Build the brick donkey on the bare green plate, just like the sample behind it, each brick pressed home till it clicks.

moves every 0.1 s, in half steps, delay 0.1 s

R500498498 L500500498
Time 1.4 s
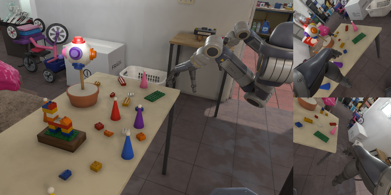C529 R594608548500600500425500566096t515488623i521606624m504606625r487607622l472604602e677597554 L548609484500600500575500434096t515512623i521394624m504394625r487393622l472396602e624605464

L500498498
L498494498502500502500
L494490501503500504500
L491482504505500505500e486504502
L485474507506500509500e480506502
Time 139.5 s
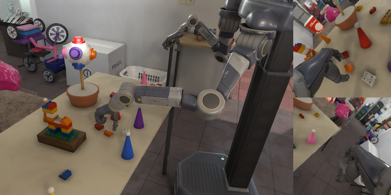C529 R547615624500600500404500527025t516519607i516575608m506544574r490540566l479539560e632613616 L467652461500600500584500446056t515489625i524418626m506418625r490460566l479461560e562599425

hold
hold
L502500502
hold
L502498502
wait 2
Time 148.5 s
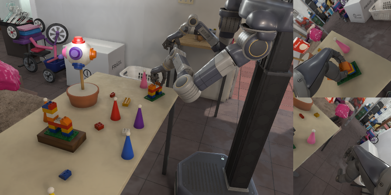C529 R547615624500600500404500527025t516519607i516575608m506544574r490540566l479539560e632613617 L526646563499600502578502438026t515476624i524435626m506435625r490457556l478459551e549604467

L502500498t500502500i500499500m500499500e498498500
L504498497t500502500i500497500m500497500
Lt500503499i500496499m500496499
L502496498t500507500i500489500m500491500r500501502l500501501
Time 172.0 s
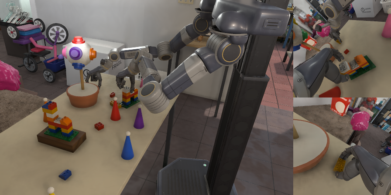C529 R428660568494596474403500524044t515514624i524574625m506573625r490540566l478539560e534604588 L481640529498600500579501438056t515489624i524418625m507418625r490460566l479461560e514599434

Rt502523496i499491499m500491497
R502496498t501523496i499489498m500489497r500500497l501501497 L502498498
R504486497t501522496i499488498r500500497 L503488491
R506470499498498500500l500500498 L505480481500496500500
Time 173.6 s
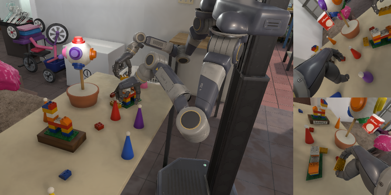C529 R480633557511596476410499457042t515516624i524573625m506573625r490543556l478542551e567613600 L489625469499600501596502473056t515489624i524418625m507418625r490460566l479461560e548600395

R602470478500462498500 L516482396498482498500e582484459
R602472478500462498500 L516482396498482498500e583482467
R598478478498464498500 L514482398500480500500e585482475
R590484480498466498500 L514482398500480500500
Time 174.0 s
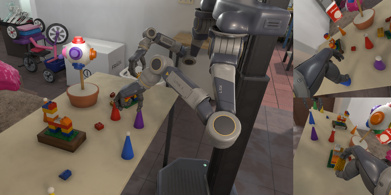C529 R502627552517596479425499434042t515516624i524573625m506573625r490543555l478542551e577614599 L492622446499600501599501487056t515489624i524418625m507418625r490460566l479461560e568597387

R576498482500472498500 L514480396500480498500
R559510487500478498500 L514480398500480498500
R533518492500486498500 L513482402498482500500e562480495
R514522498 L512484410498484500500e552480497
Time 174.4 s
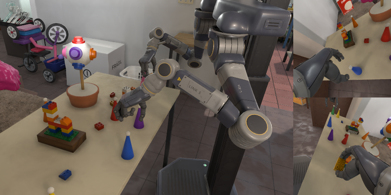C529 R514628549521596482437499423042t515516624i524573625m506573625r490543555l478542551e583617595 L494617424499600500600501502056t515489624i524418625m507418625r490460566l479461560e584593385

R504520501 L511486425500486500500e541486501
R500512502 L509490439500488500500
R500506500 L508492456500492498500
L507494472500496498500
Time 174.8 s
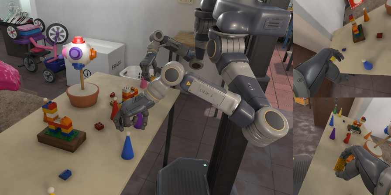C529 R515632549521596482437500422042t515516624i524573625m506573625r490543555l478542551e585618593 L496615410500600501599500511056t515489624i524418625m507418625r490460566l479461560e591591386

L504496487
hold
hold
R502500502
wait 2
R502500502
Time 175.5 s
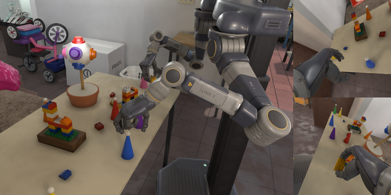C529 R515632549521596482437500422042t515516624i524573625m506573625r490543555l478542551e585618593 L496615408500600500599500511056t515489624i524418625m507418625r490460566l479461560e592590386

L501500504
hold
L502498502
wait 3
R500500502
hold
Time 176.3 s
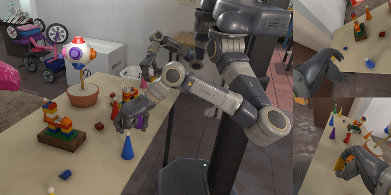C529 R515632550521596482437500422042t515516624i524573625m506573625r490543555l478542551e585618593 L496615408500600500599500511056t515489624i524418625m507418625r490460566l479461560e592590386

hold
hold
R493498495
R483494487
R468490479
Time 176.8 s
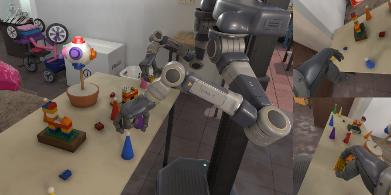C529 R513632549521596482437500422042t515516624i524573625m506573625r490543555l478542551e582618594 L497615408500600500599500511056t515489624i524418625m507418625r490460566l479461560e592590386

R454486472
R442484462
R435482457500498500500
R431482453
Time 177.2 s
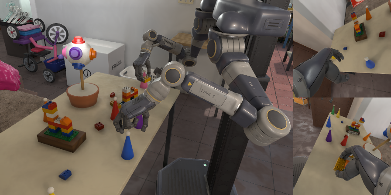C529 R502629542522596483437500422042t515516624i524573625m506573625r490543555l478542551e566613599 L496615408500600500599500511056t515489624i524418625m507418625r490460566l479461560e592590386

R429484454e414466507
R433490457498500502500e423468500
R440496460
R452506468500498502500
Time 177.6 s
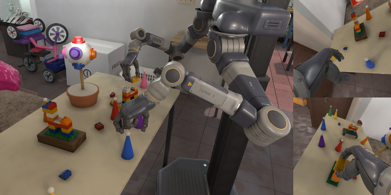C529 R486626531522596483438500421042t515516624i524573625m506573625r490543555l478542551e548606599 L496615408500600500599500511056t515489624i524418625m507418625r490460566l479461560e592590386

R464516478
R482522489
R496520499
R502516502
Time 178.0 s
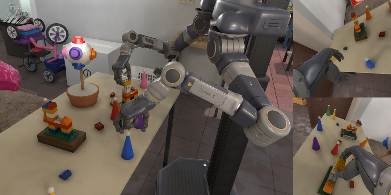C529 R479630527522596484439501421042t515516624i524573625m506573625r490543555l478542551e544606596 L496615408500600500599500511056t515489624i524418625m507418625r490460566l479461560e592590386

R502510502
R502506502
hold
R502500502
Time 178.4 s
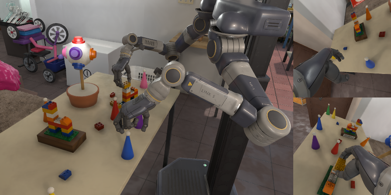C529 R479632527522596483439500421042t515516624i524573625m506573625r490543555l478542551e545607596 L496615408500600500599500511056t515489624i524418625m507418625r490460566l479461560e592590386

hold
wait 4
R502504500
R502510500498498502500
R502508500498496502500
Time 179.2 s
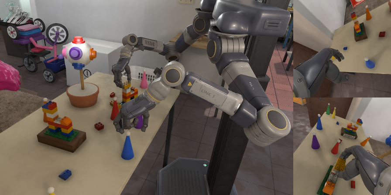C529 R479633527521596483440499420042t515516624i524573625m506573625r490543555l478542551e546607595 L496615408500600500599500511056t515489624i524418625m507418625r490460566l479461560e592590386

R502504502
R502502500
hold
R504500499
R504502499
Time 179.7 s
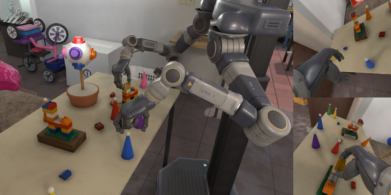C529 R479634527521596483440499420042t515516624i524573625m506573625r490543555l478542551e546608595 L496615408500600500599500511056t515489624i524418625m507418625r490460566l479461560e592590386

R504506501
R500510502
R500514502
R500516502
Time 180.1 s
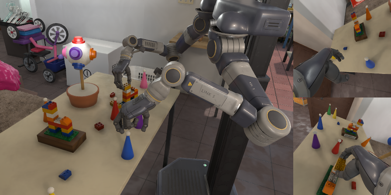C529 R479635527521596483440499420042t515516624i524573625m506573625r490543555l478542551e546608595 L497615408500600500599500511056t515489624i524418625m507418625r490460566l479461560e592590386

R500514502
hold
hold
R502506502
R502502502t499522496m500490497
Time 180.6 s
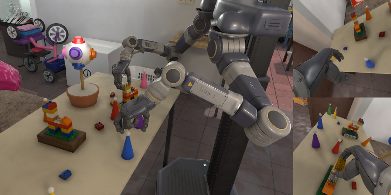C529 R479635527521596483440499420042t516516624i524573625m506573625r490543555l478542551e546608595 L497615408500600500599500511056t515489624i524418625m507418625r490460566l479461560e592590386

R502500502
R502498502
R505494503
R509492506
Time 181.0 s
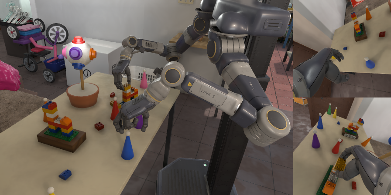C529 R480635527521596483440499420042t515516624i524573625m506573625r490543555l478542551e546608595 L496615408500600500599500511056t515489624i524418625m507418625r490460566l479461560e592590386

R521490515e518500511
R536492522500502500500e533504514
R550494532t503523496
R560496538
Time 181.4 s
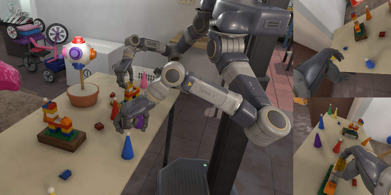C529 R487633531521596483439499421042t514516624i524573625m507573625r490543555l478542551e554610597 L496615408500600500599500511056t515489624i524418625m507418625r490460566l479461560e592590386

R562498540
R562500542
R564500541
R564500541500502498500e570516494
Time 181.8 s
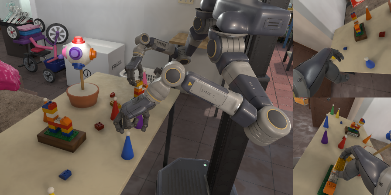C529 R499633539520596483439499421042t514516624i524573625m507573625r490543555l478542551e570615596 L496615408500600500599500511056t515489624i524418625m507418625r490460566l479461560e592590386

R562500538
R555500535502500500500
R544504529502500500500
R530506521
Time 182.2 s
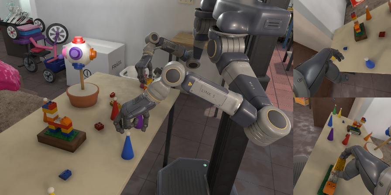C529 R511634547520596483438499422042t514516624i524573625m507573625r490543555l478542551e583618593 L497615408500600500599500511056t515489624i524418625m507418625r490460566l479461560e592590386

R518506511
R509504506
R505502503
R504502501
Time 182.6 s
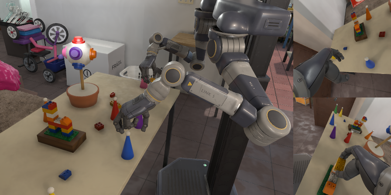C529 R514635549520596483438499421042t515516625i524573625m507573625r490543555l478542551e586619591 L496615408500600500599500511056t515489624i524418625m507418625r490460566l479461560e592590386

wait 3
Rt501512498i499495499m500494498
Rt499500500i500499500m500499500
Rt500498500i500502500m500501500
Rt500497500i500503500m500503500
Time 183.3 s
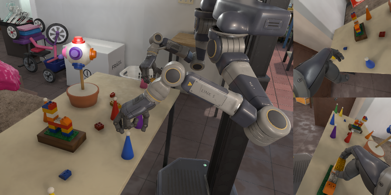C529 R515635549521596483438500421046t514513625i524574625m507574625r490543555l478542551e586619591 L496615408500600500599500511056t515489624i524418625m507418625r490460566l479461560e592590386

Rt500497500i500504500m500504500
Rt500494500i500508500m500509500r500499502l500499501
Rt500496500i500508500m500508500r500496504l501497503
Rr500499505l500499504
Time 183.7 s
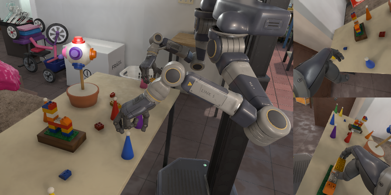C529 R515635549521596483438500421058t514509625i524582625m507582625r490542557l478541552e586619591 L496615408500600500599500511056t515489624i524418625m507418625r490460566l479461560e592590386

Rt501500500r500499504l500499503
Rr500500506l500499506
hold
Rr500499504
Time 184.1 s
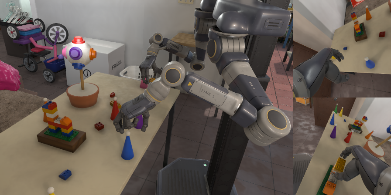C529 R515635549521596483438499421060t515509625i524584625m507584625r490540564l478539559e586619591 L496615408500600500599500511056t515489624i524418625m507418625r490460566l479461560e592590386

Rr500500502
hold
R502494502
R502484502l501500500
R500470500
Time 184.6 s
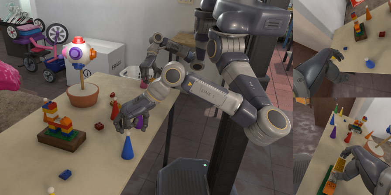C529 R515634549521596483438500421060t515509625i524584625m507584625r490540566l478539559e586619592 L496615408500600500599500511056t515489624i524418625m507418625r490460566l479461560e592590386

R498456498
R482452489503502504500
R457460475505504505500
R436482463507506507500
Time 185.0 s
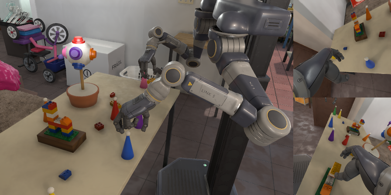C529 R508624546518597486437500423060t515509625i524584625m507584625r490540566l479539559e576615598 L497615408500600500599500511056t515489624i524418625m507418625r490460566l479461560e592590386

R425512455508506511500
R421532453508506511500e437490497
R419540454508506511500e436488493
R419542454508504513500
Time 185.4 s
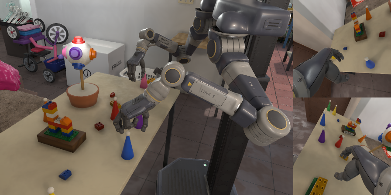C529 R489631535511599492434501425060t515509625i524584625m507584625r490540566l479539559e560612599 L496615408500600500599500511056t515489624i524418625m507418625r490460566l479461560e592590386

R421544453508506513500
R425546456508506511500
R430548462508506511500
R443548467508504511500
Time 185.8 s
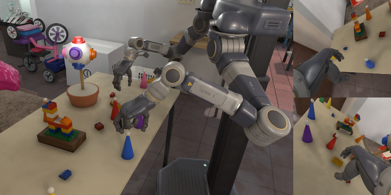C529 R472641526503600498431501428060t515509625i524584625m507584625r490540566l479539559e548610593 L496615408500600500599500511056t515489624i524418625m507418625r490460566l479461560e592590386

R459548477506504509500
R476542488
R491534497
R498524500500500502500e504502499
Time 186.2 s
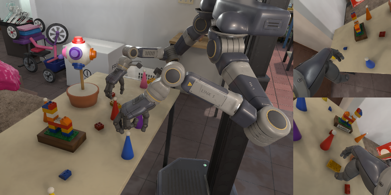C529 R467649523501600499430500429060t515509625i524584625m507584625r490540566l479539559e545611589 L496615408500600500599500511056t515489624i524418625m507418625r490460566l479461560e592590386

R500516502
R502508502
R503504504
hold
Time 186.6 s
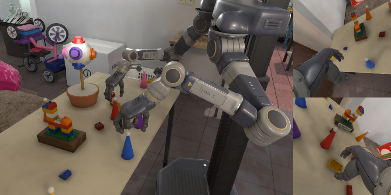C529 R467651523500600500430500428060t515509625i524584625m507584625r490540566l479539559e545611589 L496615408500600500599500511056t515489624i524418625m507418625r490460566l479461560e592590386

hold
hold
R502520500500504500500t500505500i500495500m500495500
R502538500500508500500
R502540500500506500500i500495500m500495500
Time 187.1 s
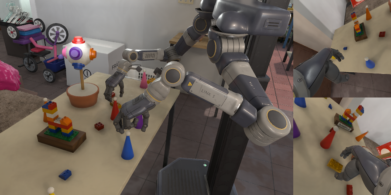C529 R467654523500600500429500430056t515511625i524582625m507582625r490540566l479539559e547613588 L496615408500600500599500511056t515489624i524418625m507418625r490460566l479461560e592590386

R502532500t500504500i500495500m500495500
R502520502t500504500i500495500m500495500
R502508502i500495500m500495500
Rt499504500i500495500m500495500
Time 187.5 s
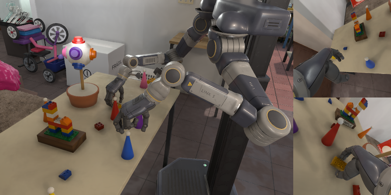C529 R467660523500600500427500431045t516516625i524576625m507575625r490540566l479539559e548614587 L496615408500600500599500511056t515489624i524418625m507418625r490460566l479461560e592590386

R502500502t499504500i500495500m500495500
Rt500504500i500495500m500495500
Rt500505500i500495500m500495500
Rt500505500i500495500m500495500
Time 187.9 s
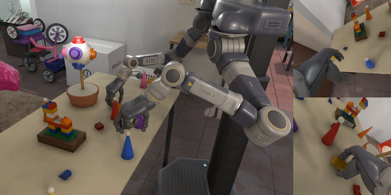C529 R467660523500600500427500431034t515520625i524570625m507570625r490540566l479539559e548614587 L496615408500600500599500511056t515489624i524418625m507418625r490460566l479461560e592590386

Rt500505500i500495500m500495500
Rt500501500i500495500m500495500
Rt500506499i500498499m500498499
Rt501515496i499495498m499495497r500500498l500501498
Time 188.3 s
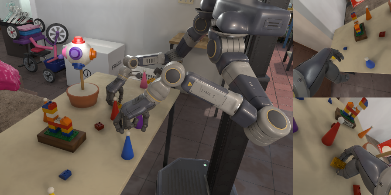C529 R467660523500600500427500431028t515522625i524566625m507566626r490540566l479539559e548614587 L496615408500600500599500511056t515489624i524418625m507418625r490460566l479461560e592590386

Rt502523493i499492497m499492496r500500497l501500497
Rt502523493i499490497m499490496
Rt502521494i499489497m500489496r500500497l501500497
Rr500500497
R505490503l500500498
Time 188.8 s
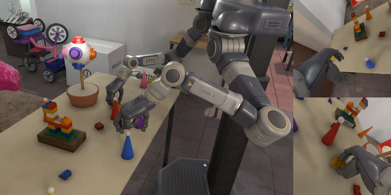C529 R467660523500600500427500431026t515525624i524566625m507566625r490540562l479539556e548614587 L496615408500600500599500511056t515489624i524418625m507418625r490460566l479461560e592590386

R511480506500502500500i498489497r500500497l500500498
R520482511500508502500
R525490514500514500500r500501497l500501498
R523494514500522500500
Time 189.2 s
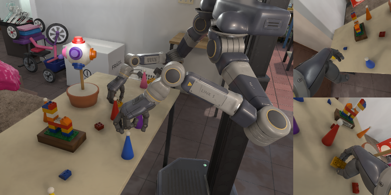C529 R471657525500600500423500436026t515525624i524566625m507566625r490540559l479539553e553616587 L496615408500600500599500511056t515489624i524418625m507418625r490460566l479461560e592590386

R518498511500530500500e530518488
R514498508500534500500m499489496r499501498l500501499
R512498508500534500500
R514500508500534500500
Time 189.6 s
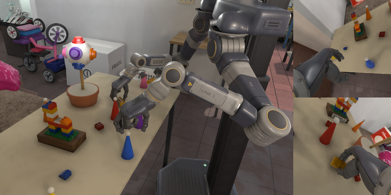C529 R473657527500600500411500453026t515525624i524566625m507566625r490541557l479541552e560621583 L496615408500600500599500511056t515489624i524418625m507418625r490460566l479461560e592590386

R514498508500536500500
R514498510500536500500r500502499l500501499
R516500507502534500500
R516500507502534500500
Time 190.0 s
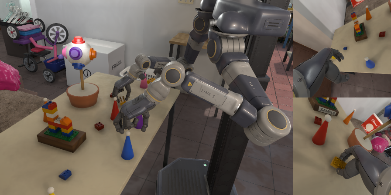C529 R477657529500600500402500482026t515525624i524566625m507566625r490543556l478542551e566625576 L496615408500600500599500511056t515489624i524418625m507418625r490460566l479461560e592590386

R514500508500532500500
R514502508500532500500
R514502508500530500500e506504487
R511500506500524500500
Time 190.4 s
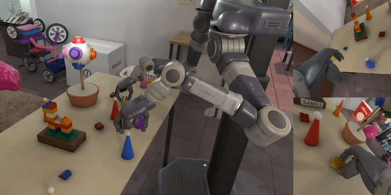C529 R479657530500600500400500507026t515525624i524566625m507566625r490543556l478542551e569627571 L496615408500600500599500511056t515489624i524418625m507418625r490460566l479461560e592590386

R509502506500520500500
R511508506500512500500
R511512506
R509510504
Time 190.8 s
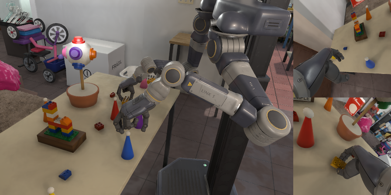C529 R481658531500600500401500517026t515525624i524566625m507566625r490543556l478542551e572628568 L496615408500600500599500511056t515489624i524418625m507418625r490460566l479461560e592590386

R505508503500500500500
R502506502
R500504502
hold
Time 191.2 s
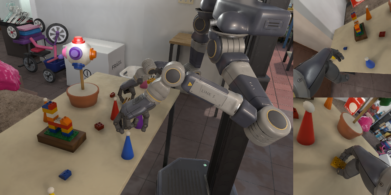C529 R482660531500600500401500517026t515525624i524566625m507566625r490543556l478542551e573628567 L496615408500600500599500511056t515489624i524418625m507418625r490460566l479461560e592590386

hold
hold
Rt501511498i499494499m500495498
Rt500499500i500499500m500499500
Rt500498500i500501500m500501500
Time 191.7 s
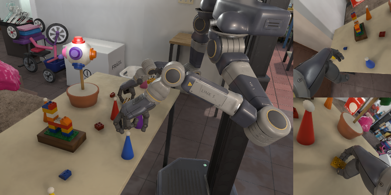C529 R482660531500600500401500517027t515524624i524566625m507566625r490543556l478542551e573628567 L496615408500600500599500511056t515489624i524418625m507418625r490460566l479461560e592590386

Rt500498500i500503500m500503500
Rt500498500i500504500m500504500
Rt500493500i500509500m500510500r500499502l500499501
Rt500494500i500508500r500496504l501497503
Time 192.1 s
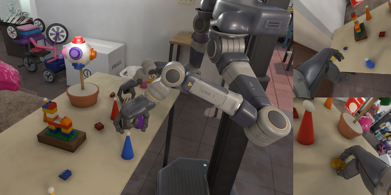C529 R482660531500600500401500517033t515521624i524570626m507569625r490543556l478542551e573628567 L496615408500600500599500511056t515489624i524418625m507418625r490460566l479461560e592590386

Rt500496500r500499505l500499504
Rr500499503l501499503
Ri500501500r500500506l501499506
hold
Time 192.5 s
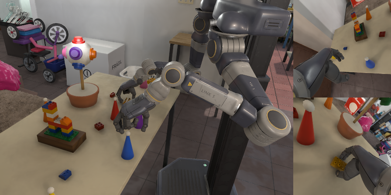C529 R482660531500600500401500517046t515516624i524577626m507577625r490541561l479539555e573628567 L496615408500600500599500511056t515489624i524418625m507418625r490460566l479461560e592590386

Rr500499505
Rr500500502
hold
R502492502
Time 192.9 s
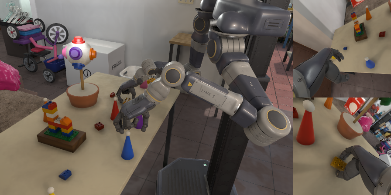C529 R482660531500600500401500517046t515516624i524577626m507577625r490540566l479539559e573628567 L496615408500600500599500511056t515489624i524418625m507418625r490460566l479461560e592590386

R502480502
R495464507500504500500
R484450515500510500500
R467446530500516500500
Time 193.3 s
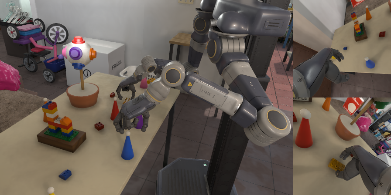C529 R480653533500600500402500520046t515516624i524577626m507577625r490540566l479539559e567626571 L496615408500600501599500511056t515489624i524418625m507418625r490460566l479461560e592590386

R448450548500522500500
R435460556500526500500
R433472557500526500500e432466526
R442490551500522500500e451472519
